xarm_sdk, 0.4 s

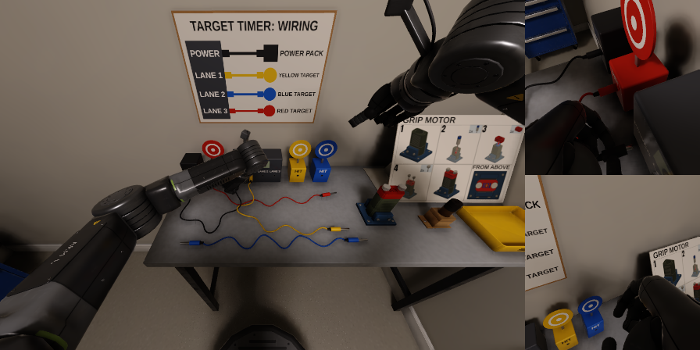R 486 -212 331, 39 39 -83, 70 -71 -1, 15, tips 17 26 106, 17 68 107, 6 44 74, -10 40 66, -21 39 59. L 587 89 29, 40 -21 -89, 2 -97 24, 2, tips 17 -34 106, 18 -57 108, 6 -45 63, -10 -43 56, -22 -41 51. Base. Head 0 38. Camera 115 -2 504, 74 0 -67, 0 -100 0
right.set_servo_cartesian([486.4, -211.7, 330.9, -179.7, -33.8, 44.2])
right.set_gripper_position(130)
right.move_thumb(16.9, 25.9, 105.9)
right.move_index(17.3, 67.8, 107.3)
right.move_middle(5.7, 43.5, 73.9)
right.move_ring(-10.0, 40.1, 65.9)
right.move_little(-21.3, 39.4, 59.4)
left.set_servo_cartesian([587.2, 88.7, 29.4, 164.9, -22.6, 7.3])
left.set_gripper_position(18)
left.move_thumb(16.8, -34.0, 106.2)
left.move_index(18.4, -56.9, 108.0)
left.move_middle(6.4, -45.3, 62.9)
left.move_ring(-10.1, -42.8, 56.4)
left.move_little(-21.8, -41.4, 51.3)
base.move(0.0, 0.0, 0.0)
head.move(0.0, 38.0)

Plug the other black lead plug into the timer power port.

right.set_servo_cartesian([486.3, -211.5, 331.0, -179.7, -33.8, 44.2])
right.set_gripper_position(132)
right.move_thumb(16.9, 25.9, 106.0)
right.move_index(17.2, 67.7, 107.2)
right.move_middle(6.1, 43.6, 73.6)
right.move_ring(-10.1, 40.4, 65.2)
right.move_little(-21.0, 39.5, 59.5)
left.set_servo_cartesian([589.8, 88.7, 30.0, 164.8, -22.8, 7.2])
left.set_gripper_position(0)
left.move_thumb(16.9, -38.0, 104.2)
left.move_index(19.4, -51.9, 105.0)
left.move_middle(6.4, -44.9, 63.2)
left.move_ring(-10.0, -42.6, 55.6)
left.move_little(-21.2, -40.6, 51.7)
base.move(0.0, -0.1, 0.0)
